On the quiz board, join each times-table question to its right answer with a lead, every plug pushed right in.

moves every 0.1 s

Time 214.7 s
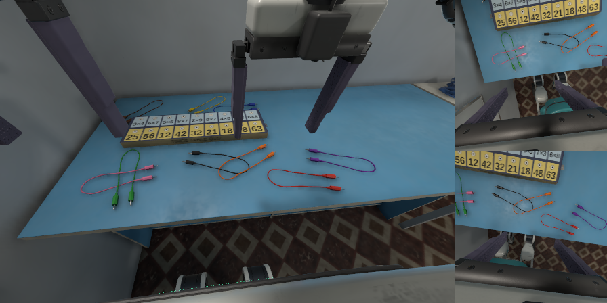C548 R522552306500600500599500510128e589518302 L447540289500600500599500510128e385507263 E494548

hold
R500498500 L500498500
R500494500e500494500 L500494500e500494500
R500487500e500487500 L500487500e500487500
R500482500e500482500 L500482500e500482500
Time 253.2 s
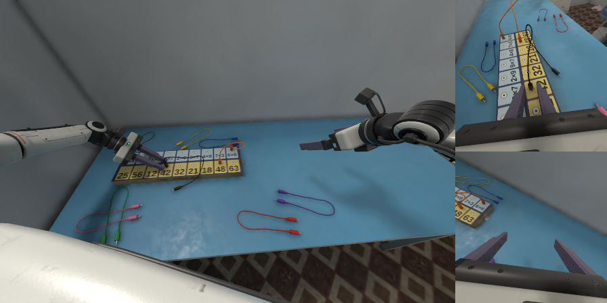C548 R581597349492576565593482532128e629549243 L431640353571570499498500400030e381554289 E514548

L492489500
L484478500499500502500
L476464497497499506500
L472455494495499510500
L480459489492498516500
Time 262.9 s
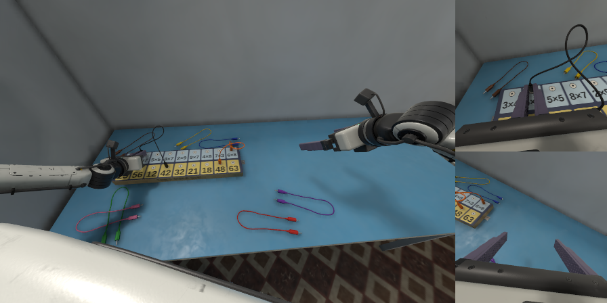C548 R581598349492576565593482532128e628549244 L400639370492555583600500509012e370548275 E514548

L499516495
hold
L499516495
hold
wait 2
L500508498497500500500
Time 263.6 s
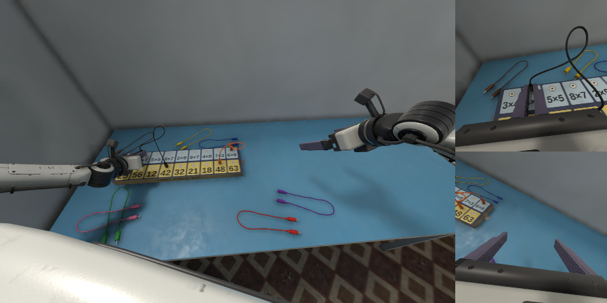C548 R581597349492576565593482532128e628549244 L400638370493556582600500509012e370547275 E514548

L500501500499499500510
L500499500500499500505
hold
hold
hold
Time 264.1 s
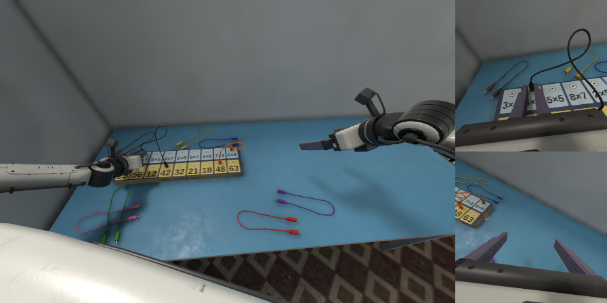C548 R581597349492576565593482532128e628549243 L400638370492556582600500509017e370547274 E514548

L499500501
L499500502500500500483
L500500502
hold
hold
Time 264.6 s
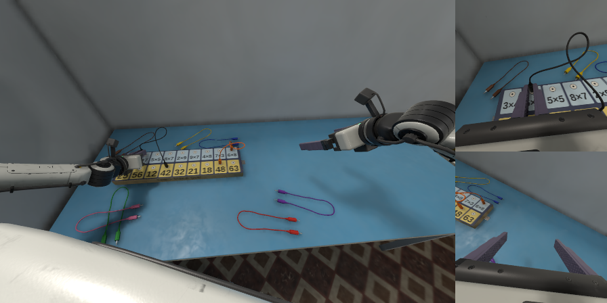C548 R581597349492576565593482532128e628549243 L400638370492556582600501510012e370547274 E514548

hold
hold
hold
hold
L500505499498501500500
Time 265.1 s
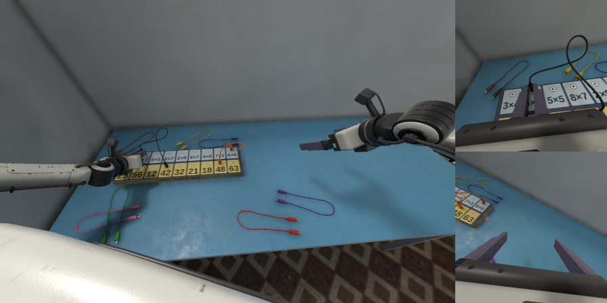C548 R581597349492576565593482532128e628549243 L400638370492557582600501510012e370547274 E514548

L500510497497501499500
L500513495497501499500
L501515494
L501516494
L500516493495500499500
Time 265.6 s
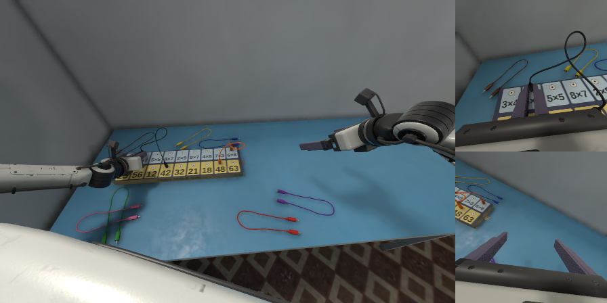C548 R581597349492576565593482532128e628549243 L400640370493556582600500508012e371548275 E514548

hold
L500513494
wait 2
L500506497497500500500
L500501500499500500518
L500499501
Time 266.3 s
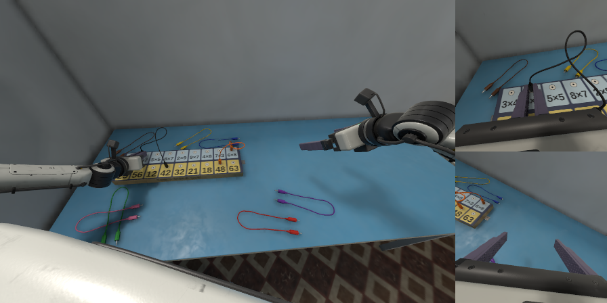C548 R581597349492576565593482532128e628549243 L400640369493557582600500509012e371548275 E514548

hold
hold
hold
hold
L500499498
L501491491
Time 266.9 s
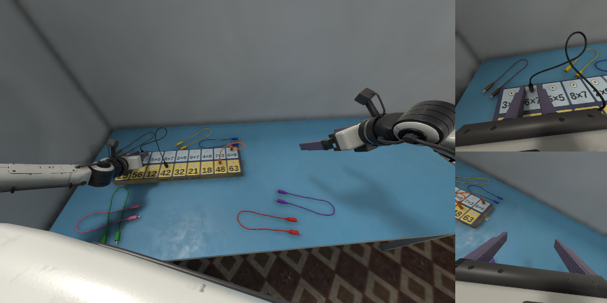C548 R581597349492576565593482532128e628549243 L400639369493557582600500509030e370547274 E514548

L503480482501499500500
L505466474501498500500
L509454471501498499500
L513447476502497498500
L515445485503496497500
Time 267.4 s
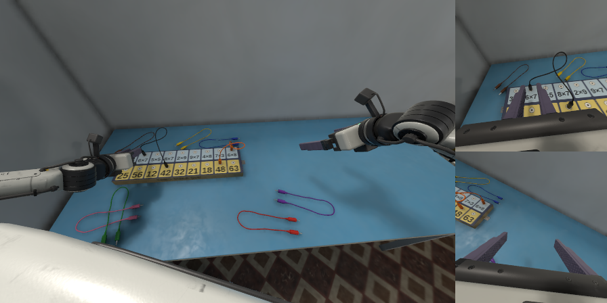C548 R581597349492576565593482532128e629549243 L404619357491556582599498512030e364542257 E514548

L516445498502495496500
L516447512501495496494
L511457529498497496500
L504470543494499497500
L495489551490502498500
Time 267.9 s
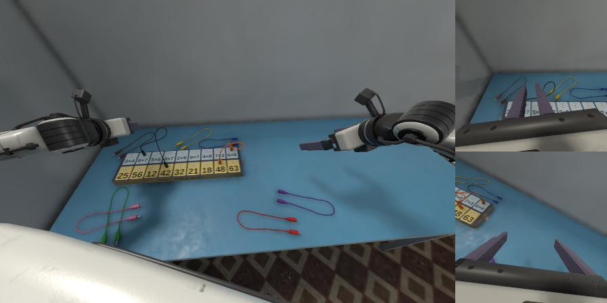C548 R581597349492576565593482532128e628549243 L410594367489559580598492519024e365541261 E514548

L488506553488505499500
L482520549487506500500
L479530544487507501500
L479539538487507502500e519501538
L479544533488507502500e523502539
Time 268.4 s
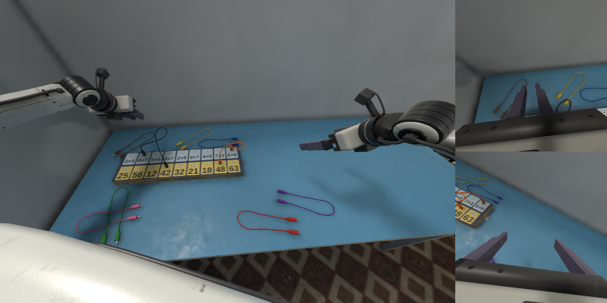C548 R581597349492576565593482532128e629549243 L402606392497577563600496509024e374542281 E514548

L480548529490506502500
L482553523491505503500
L485557517493504503500
L488557512495503502500
L491549507
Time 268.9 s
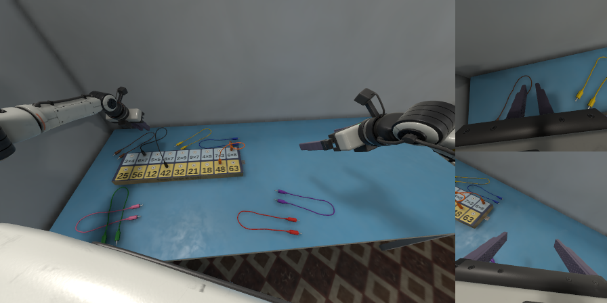C548 R581598349492576565593482532128e628549243 L394634405501586550600499499024e390552299 E514548

L495537502499500501500
L497521500
L498509499
hold
hold
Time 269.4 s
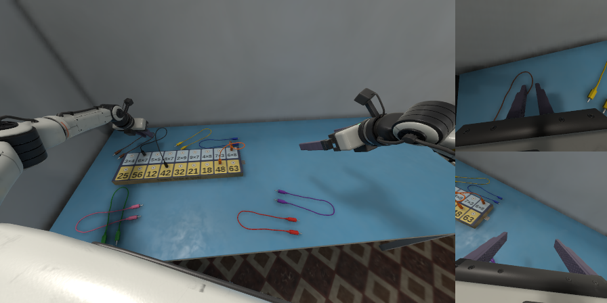C548 R581598349492576565593482532128e628549243 L393644405500587550600500499024e395558302 E514548

hold
hold
hold
L492509500
L485517499
L489517499
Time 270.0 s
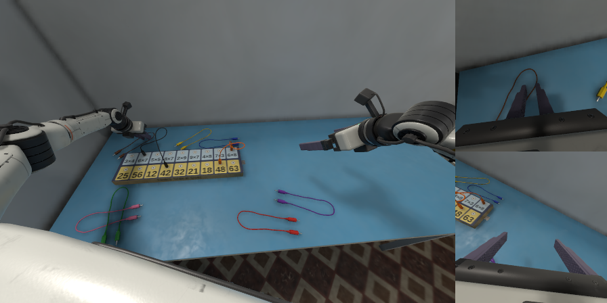C548 R581598349492576565593482532128e629549243 L389649405500587549600500499024e396561302 E514548

L497511500
L500505500
hold
hold
L499501500500500500476
hold
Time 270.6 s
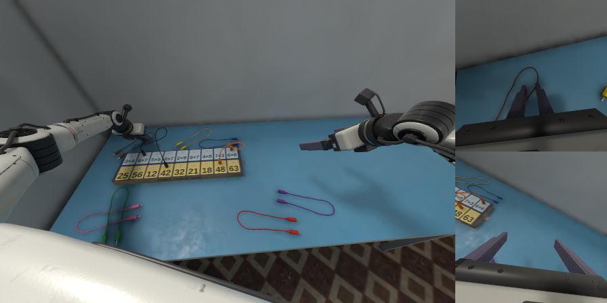C548 R581598349492576565593482532128e628549243 L389651405500587550600500499024e398563303 E514548

hold
L500501500
hold
hold
hold
hold
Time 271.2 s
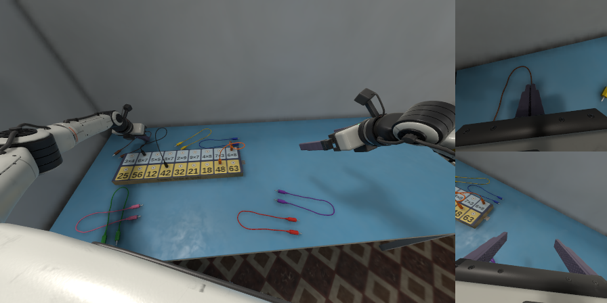C548 R581598349492576565593482532128e628549243 L389651405500587550600500499002e398563303 E514548

L499493500
L499482500
L501468500e484477495
L501458500e483472495
L501448500
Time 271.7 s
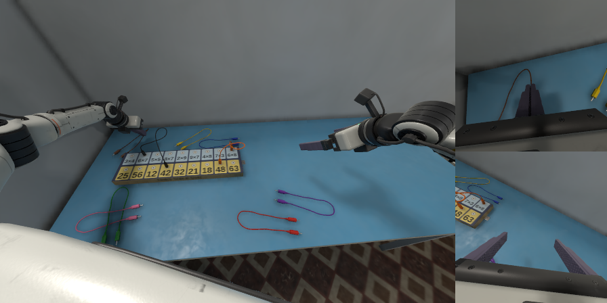C548 R581598349492576565593482532128e628549243 L388638405500587550600501500002e392554301 E514548

L501440500
L501437499
L502436499
L502437499
L502437499500501500500e498476497
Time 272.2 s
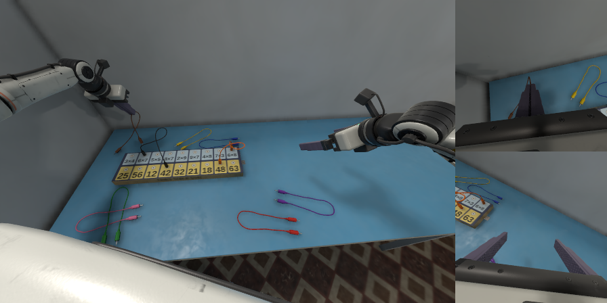C548 R581598349492576565593482532128e628549243 L389604404500587550600500500002e385541296 E514548

L503436498
L503436496
L505437495
L506438494
L508438491
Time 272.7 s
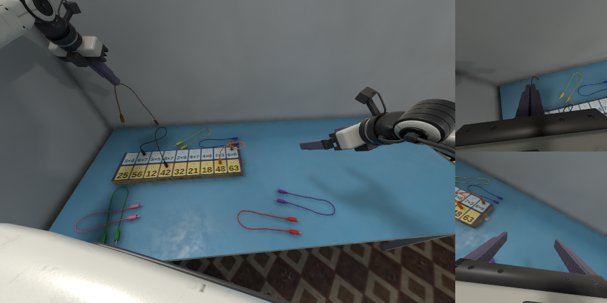C548 R581597349492576565593482532128e629549243 L391568402501587550600500499002e386529295 E514548

L510439486500501500500e505475500
L513442480
L517449472
L521461462
L525472454499501500500
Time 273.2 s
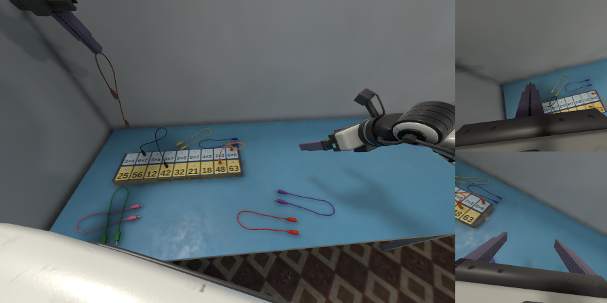C548 R581598349492576565593482532128e628549243 L399539388501586551600500498002e385520291 E514548

L527485449
L527495447
L527502446497501500500e484506479
L527506447496501500500
L527508448494501499500
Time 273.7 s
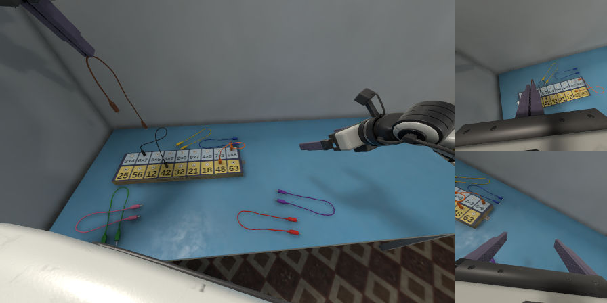C548 R581597349492576565593482532128e629549243 L414535360500587550600502497002e376523281 E514548

L527511449493501499500
L527515449492501500500
L527519449490502500500
L526524452489502500500
L525530454488502500500
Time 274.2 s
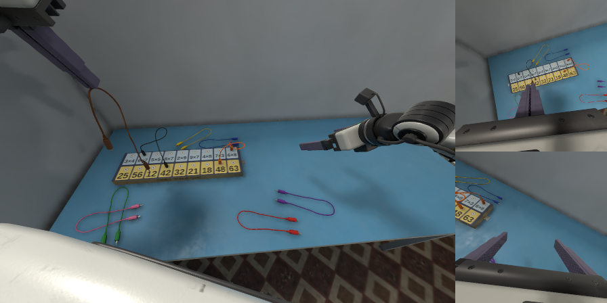C548 R581597349492576565593482532128e628549243 L428544332500593537600502495002e374524278 E514548

L523538459488503500500
L520544465488503499500
L515551473489502499500
L512555480491501499500e494511492
L512553488495501499500e497510495
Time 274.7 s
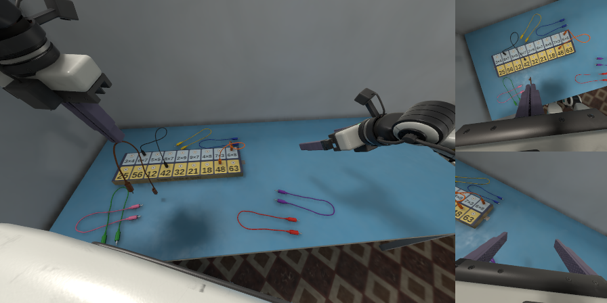C548 R581597349492576565593482532128e629549243 L437569315501598519600501491002e372529276 E514548

L516549494498501499500
L525543496
L534535496
L538532496500500500500
L539532496
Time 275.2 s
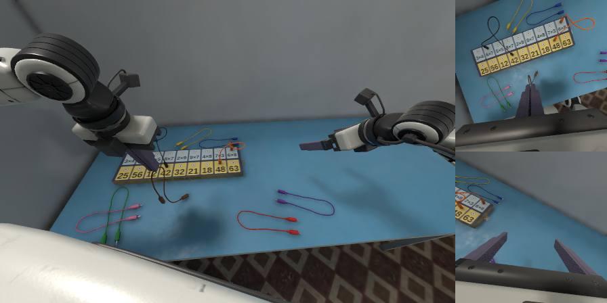C548 R581598349492576565593482532128e628549243 L452591313501599517600501491002e378530287 E514548

L539532496e531494536
L539531496
L539530497
L539531497
L539532497
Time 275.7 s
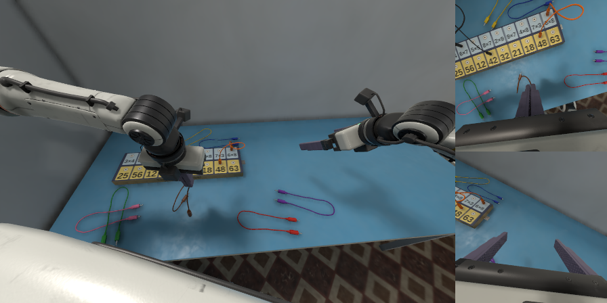C548 R581597349492576565593482532128e628549243 L473609310500599517600501490002e399530307 E514548

L538532496
L538532497
L538533497e545517517
L537533497e544518513
Re500499500 L536534497e542522509
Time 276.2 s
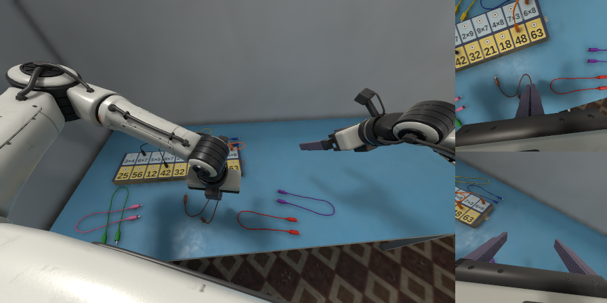C548 R581597349492576565593482532128e628549243 L494627308500599517600501490002e425540318 E514548

L536535497e540525505
L534535498e536524502
L528533498
L522529499
L515522500
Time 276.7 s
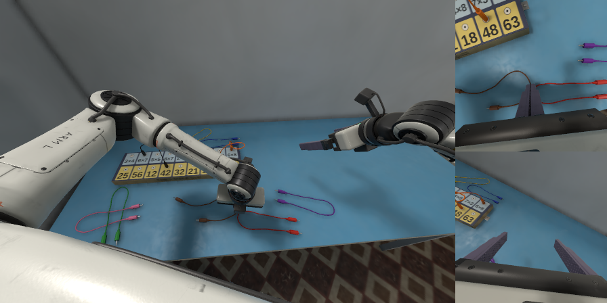C548 R581597349492576565593482532128e628548243 L510646307501599517600501490002e444553318 E514548

L510516500
L505509500
L502504500500500499523
hold
L500501500500500500500
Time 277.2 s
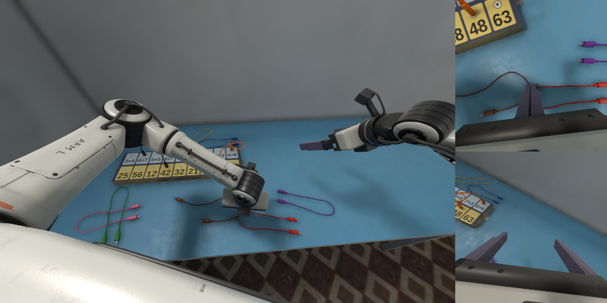C548 R581597349492576565593482532128e629548243 L513650307501599517600500490001e446556318 E514548

hold
hold
hold
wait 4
L499501500
hold
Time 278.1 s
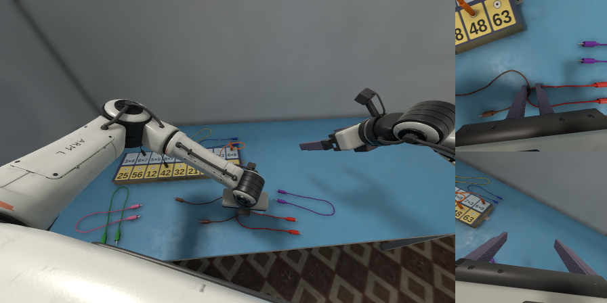C548 R581597349492576565593482532128e629548243 L513651307501599517600500490024e446556318 E514548

hold
L496489500500503502504
L490476501501507505500
L479468504501517512500e502469504
L466468506500527520500
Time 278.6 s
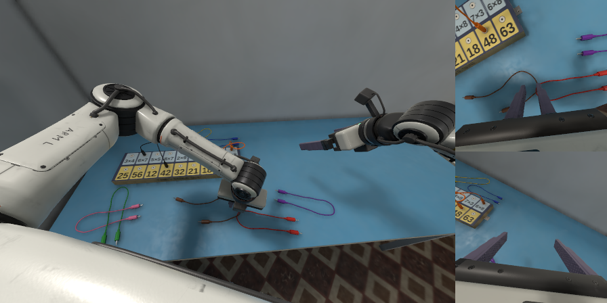C548 R581597349492576565593482532128e629548243 L506640308492598519595513472028e446548319 E514548

L460474507499532525500
L458481507497533526500
L456486507493533527500
L456490507491532528500
L456494508489531529500
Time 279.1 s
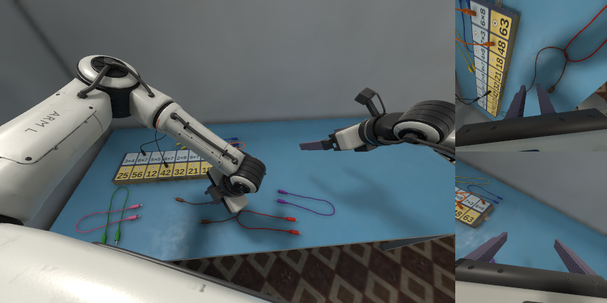C548 R581597349492576565593482532128e629548243 L483631312458588524545543422028e448537319 E514548

L456497508486530529500e512496498
L457500507483528528500e512499498
L457504507482526528500
L458510507480524528500
L461515507479522526500
